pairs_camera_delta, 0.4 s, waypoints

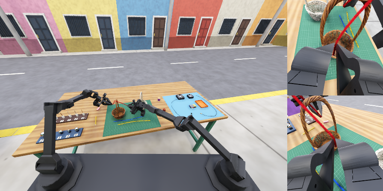R -138 97 879, -81 5 58, 41 -65 64, 4. L -309 82 902, 80 51 33, -10 65 -75, 5. Camera 1523, 0 -82 -58

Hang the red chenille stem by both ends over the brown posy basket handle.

R: position x=-11 y=+2 z=-7 rotation rx=-7.9 ry=+2.0 rz=+5.0 grip=-4 | L: position x=-11 y=-5 z=-1 rotation rx=-8.6 ry=+0.3 rz=+4.4 grip=-5
